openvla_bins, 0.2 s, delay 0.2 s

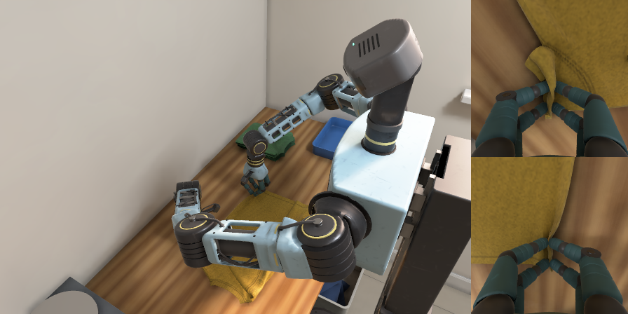R 76 123 1364, 4 78 63, -86 -29 41, 0, tips 19 -9 128, 19 6 127, -19 7 127, -19 -7 128. L -128 274 1214, 4 77 64, 43 56 -71, 1, tips 19 11 126, 19 -6 125, -19 -8 126, -19 9 126. Base. Camera 987, -4 -77 -63

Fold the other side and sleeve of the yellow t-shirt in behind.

128 128 128 128 128 128 0 128 128 128 128 128 128 128 128 128 128 128 128 129 129 128 128 128 128 48 128 133 129 128 120 130 128 120 131 128 137 131 128 128 128
